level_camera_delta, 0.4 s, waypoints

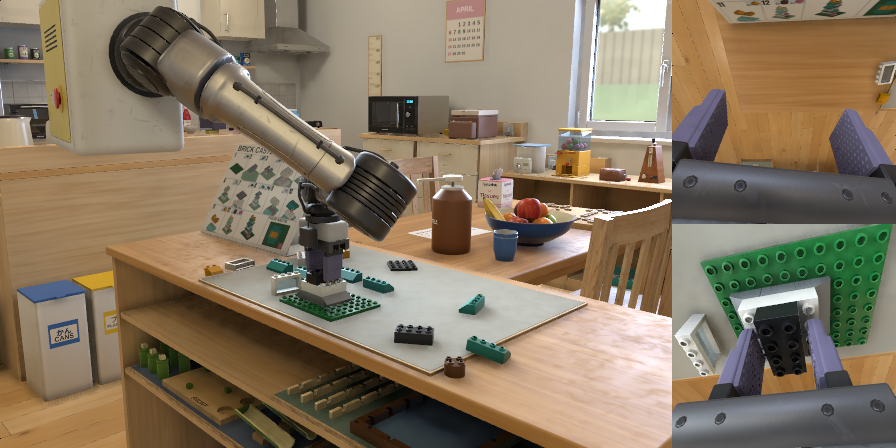R -27 342 1218, 0 100 1, 65 0 -76, 41. L -346 79 1808, 0 100 0, 50 0 -87, 94. Base. Camera 413, 0 20 98, 100 1 0

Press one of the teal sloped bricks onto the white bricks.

R527471496500469500537 L500500500 B500500500
